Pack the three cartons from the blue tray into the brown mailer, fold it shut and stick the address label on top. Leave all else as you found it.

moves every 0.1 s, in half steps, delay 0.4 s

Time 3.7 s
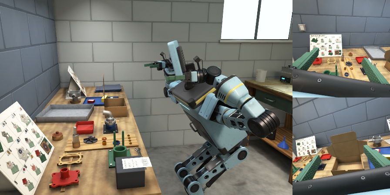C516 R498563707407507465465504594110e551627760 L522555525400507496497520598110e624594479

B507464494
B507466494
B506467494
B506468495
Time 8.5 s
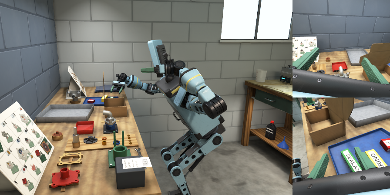C516 R429627744482548414402488514067e508634810 L491555586400507503504520598110e587594536

R483508494530480493500
R485504495525484493500
R490502495518488496500
R493500498509494497497e484482487
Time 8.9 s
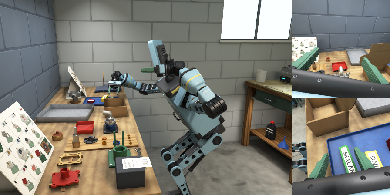C516 R425630742499566425400493495064e493632800 L491555586400507503504520598110e587594536

R497500499504498499497
hold
R500500500
hold
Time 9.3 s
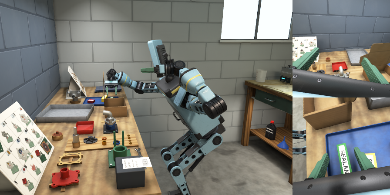C516 R422631741510577437401500483064e483627791 L491555586400507503504520598110e587594536

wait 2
R503518490e507502508
R505538483501500502500e514504516
R505550483
R502552489
R502546493
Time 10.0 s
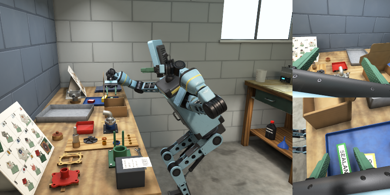C516 R422631741511578438401500483061e482625791 L491555586400507503504520598110e587594536

R501534497
R500516500
hold
R500500500
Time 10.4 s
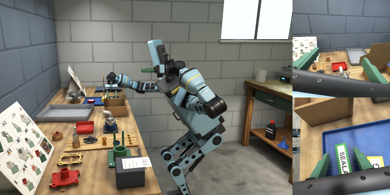C516 R422641738510578438401499483061e485628793 L491555586400507503504520598110e587594536

R500500500500500500468
hold
hold
hold
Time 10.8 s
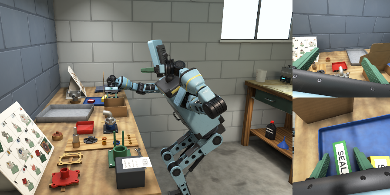C516 R422645737510578438401499483061e486630794 L491555586400507503504520598110e587594536

hold
hold
R500498500500500500497
R500484500
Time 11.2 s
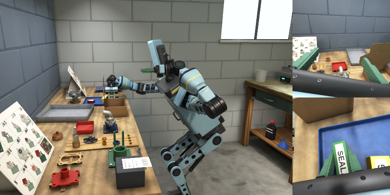C516 R422645737510578438401499483032e486630794 L491555586400507503504520598110e587594536

R500466500
R500450500
R500440500
R500444500
R500454500
R500474500
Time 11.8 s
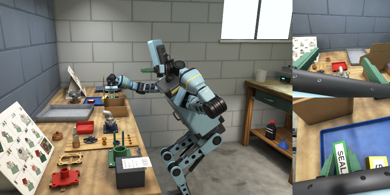C516 R422642737510578438401499483031e485628794 L491555586400507503504520598110e587594536

R500490500
hold
hold
R504494477500508500500
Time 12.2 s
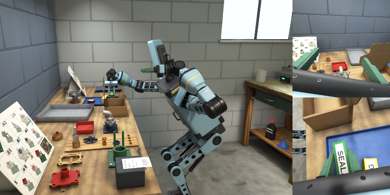C516 R422630737510578438401499483031e482624792 L491555586400507503504520598110e587594536

R508486452500518500500
R511480430500528500500
R512478417500536500500
R513478414500538500500
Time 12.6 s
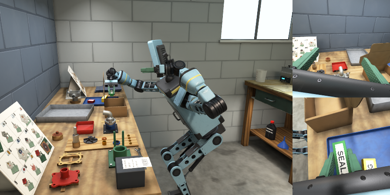C516 R423629737510578438401499484031e482623791 L491555586400507503504520598110e587594536

R514476416499536498500
R513478419499536498500
R510478422500538500500
R509482424500538500500
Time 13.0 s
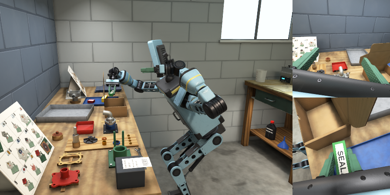C516 R425625721495578438400499506031e482624791 L491555586400507503504520598110e587594536

R510482428498538501500
R509486433500538500500
R507486438500538500500
R507490442500538500500
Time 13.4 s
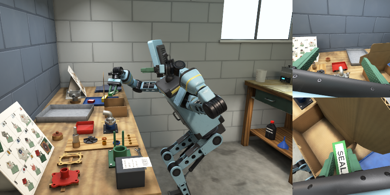C516 R427620704478578442406499534031e478622787 L491555586400507503504520598110e587594536

R507492449499538498500
R505496456500538500500
R503498461500538500500
R501502468500538500500
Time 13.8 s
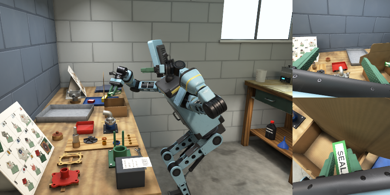C516 R429617689462578450419499559031e472619777 L491555586400507503504520598110e587594536

R499506475500538500500
R499510479500538500500
R499512479500538500500
R499520479500538500500e491486458
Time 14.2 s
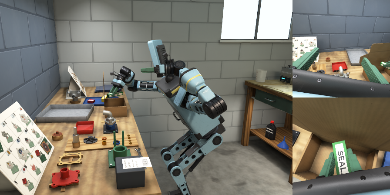C516 R430616680449578463440499580031e467615766 L491555586400507503504520598110e587594536

R498534482500536500500e495480468
R495560487500526500500e498502482
R492584490500516500500e500532494
R492590495
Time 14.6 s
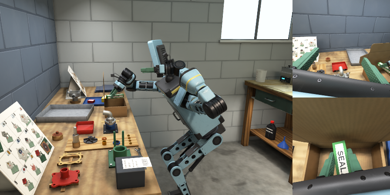C516 R430619675441578479465499594031e465613756 L491555586400507503504520598110e587594536

R495578498
R498560501
R500542500500500500513
R500522500
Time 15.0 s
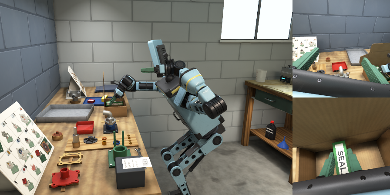C516 R428633672438577489482499598031e464614751 L491555586400507503504520598110e587594536

hold
hold
hold
R500500500
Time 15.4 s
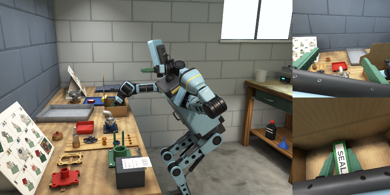C516 R427645672437577489482499598040e465622752 L491555586400507503504520598110e587594536

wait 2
R502474499
R503446501
R504418501
R507408506500498500500
R507414525500488500500
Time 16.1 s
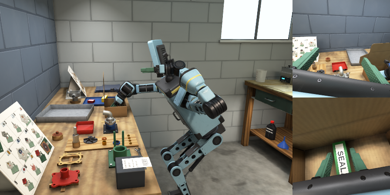C516 R428645672438577489482499598044e465622752 L491555586400507503504520598110e587594536

R508436550500476500503
R506462568500470500500
R506482574500466500500
R505494577501464497500
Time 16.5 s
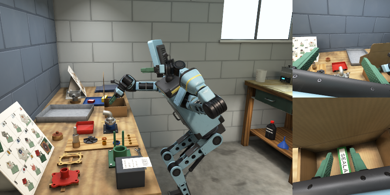C516 R429627673438577488480499598044e464614751 L491555586400507503504520598110e587594536

R505496577501464497504
R500496577500464500500e548508591
R496498576500464500500
R489502574500464500500
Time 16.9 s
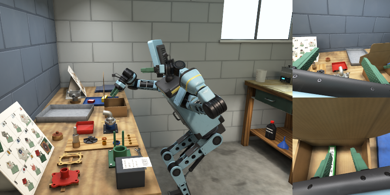C516 R430619688442578474458499591047e468612768 L491555586400507503504520598110e587594536

R482504573500464500504
R475506571500462500500
R471510572502462499500
R467512572502464499500
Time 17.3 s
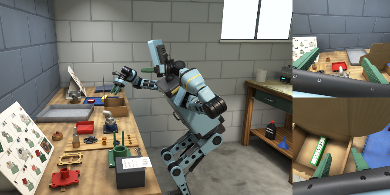C516 R430619704452578460435499576051e478615787 L491555586400507503504520598110e587594536

R462514571500464500504
R458516571500464500500
R455518570503464501500
R455518568503464501500
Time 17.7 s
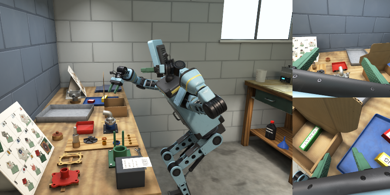C516 R425621720466579449416499555055e487617798 L491555586400507503504520598110e587594536

R450518567503464501504
R450518567503466501500
R454520561502468499500
R465516545502476499500
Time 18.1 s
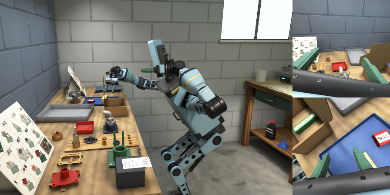C516 R416624735481579442405499530059e487618798 L491555586400507503504520598110e587594536

R476510528503484501500
R487504516
hold
R501502502500500500500
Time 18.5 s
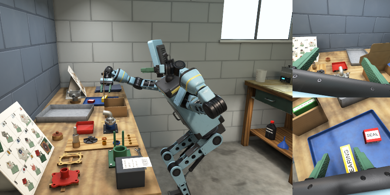C516 R406628749497579439400500505063e480616789 L491555586400507503504520598110e587594536

R500500500
hold
R499502498
R501520491
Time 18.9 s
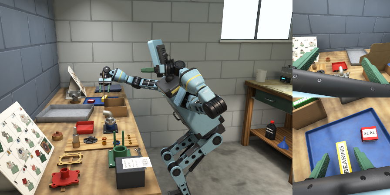C516 R404629752499579439400500500063e476613784 L491555586400507503504520598110e587594536

R501538485
R500550483
R502554487
R502548493
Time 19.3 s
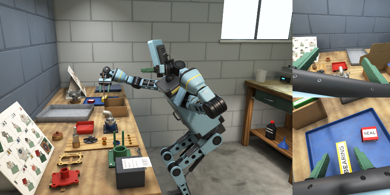C516 R403629751500579439400500500063e476613784 L491555586400507503504520598110e587594536

R501536497
R500518500
hold
hold
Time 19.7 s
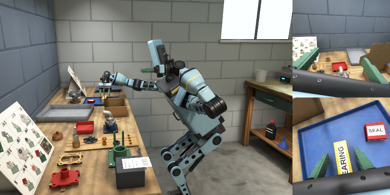C516 R404640748500579439400500500063e478619786 L491555586400507503504520598110e587594536

R500500500500500500468
hold
hold
hold
hold
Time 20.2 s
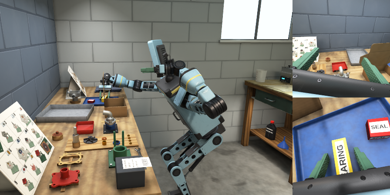C516 R404644748500579439400500500063e478621787 L491555586400507503504520598110e587594536

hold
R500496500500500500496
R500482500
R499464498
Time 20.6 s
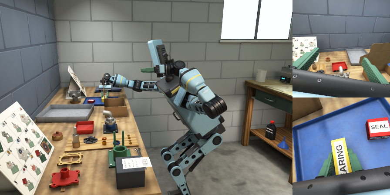C516 R404644748500579439400500500034e478621787 L491555586400507503504520598110e587594536

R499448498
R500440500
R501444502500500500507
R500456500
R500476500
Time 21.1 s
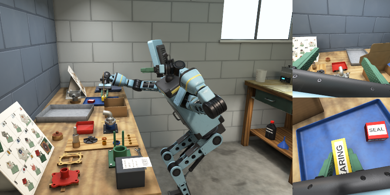C516 R404639748500579439400500500034e478620786 L491555586400507503504520598110e587594536

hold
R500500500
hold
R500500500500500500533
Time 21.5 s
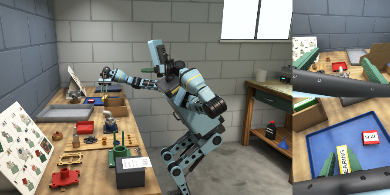C516 R404628748499579439400499500032e476614784 L491555586400507503504520598110e587594536

hold
hold
hold
hold
hold
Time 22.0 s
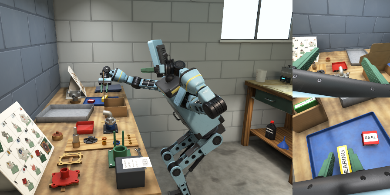C516 R404627748499579439400499500043e476613784 L491555586400507503504520598110e587594536

R500504500
R501524497
R501544497500502500500
R499556498
R499558498500502500500
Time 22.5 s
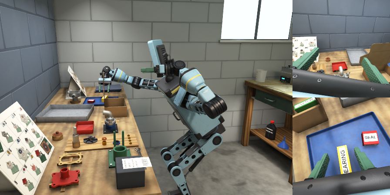C516 R404627748499579439400499500065e476613784 L491555586400507503504520598110e587594536

R501550497
R502536499
R501518502
hold
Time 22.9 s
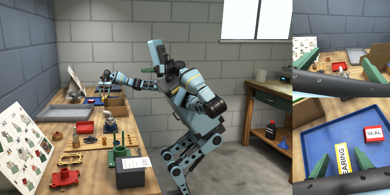C516 R404637748499579439400500501065e477618786 L491555586400507503504520598110e587594536

hold
R500500500500500500467
hold
hold
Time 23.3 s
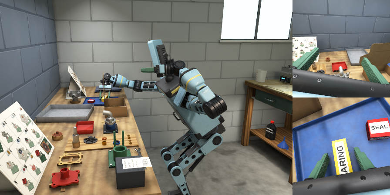C516 R404644747499579439400499502065e479622787 L491555586400507503504520598110e587594536

hold
R500496500500500500496
R500482500
R499462498
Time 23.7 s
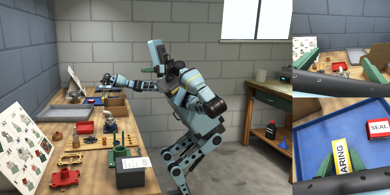C516 R404644747499579439400499502035e479622787 L491555586400507503504520598110e587594536

R499444498
R500438500
R500440500
R502452499
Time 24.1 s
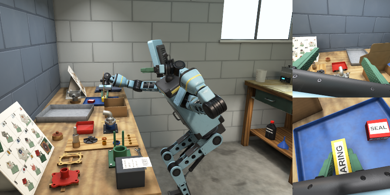C516 R404642747499579439400500502034e479621787 L491555586400507503504520598110e587594536

R502474499
hold
hold
R512492487500508500500
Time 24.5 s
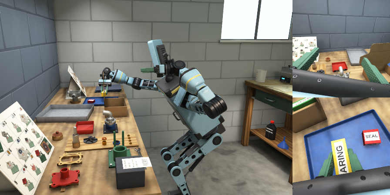C516 R404629747499579439400499502034e477615785 L491555586400507503504520598110e587594536

R528486473500520500500
R542480459500528500500
R550478450500532500500
R552476445500536500500
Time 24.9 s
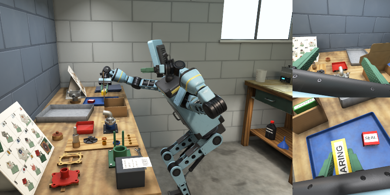C516 R404627747498579439400500503034e476614785 L491555586400507503504520598110e587594536

R552476445499536498500
R550478444499536498500
R545480443499536498500
R539484443500538500500
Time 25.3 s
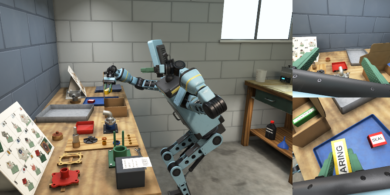C516 R413623737484580442403499524034e483618794 L491555586400507503504520598110e587594536

R535484445500538500500
R533486443497536499500
R528488443499536498500
R519492442500536500500
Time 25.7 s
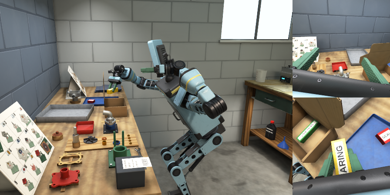C516 R423619725469580448414499550034e488618799 L491555586400507503504520598110e587594536

R512494440500536500500
R508498440499538498500
R501500440499538498500
R497502439500538500500
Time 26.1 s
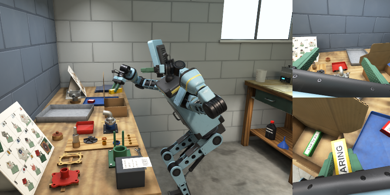C516 R430617713455579459431499572034e484616795 L491555586400507503504520598110e587594536

R494506438500538500500e460478421
R493516439500536500500
R492530443500534500500e474482429
R493562462500524500500e487502464
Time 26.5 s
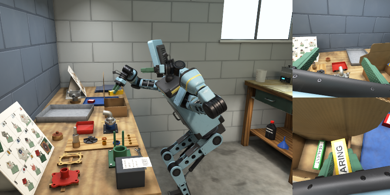C516 R430617700446579472454499589034e475613782 L491555586400507503504520598110e587594536

R491586482500512500500e497526492
R492590496
R496576499
R500558500
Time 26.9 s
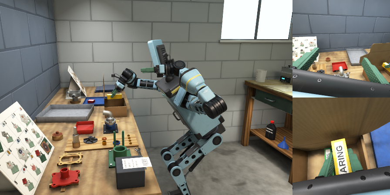C516 R429622687440579488479499598034e467609766 L491555586400507503504520598110e587594536

R500540500500500500512
R500520500
hold
hold
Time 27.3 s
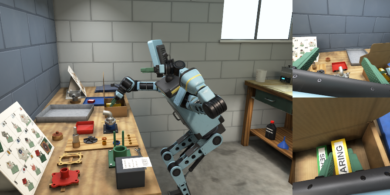C516 R427640686440579490482499598034e467617766 L491555586400507503504520598110e587594536

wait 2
R502474499
R504444501
R504418501
R506404504500502500503e495442487
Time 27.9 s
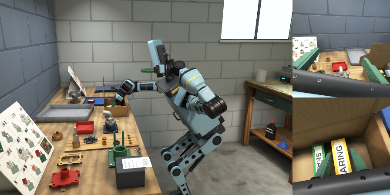C516 R427644686439579489482499598046e468620766 L491555586400507503504520598110e587594536

R504402518503510503500e500422494
R503410537507516508504e510408509
R504444569510508503500e527420550 Le500500500
R505480594510496492504e538462582
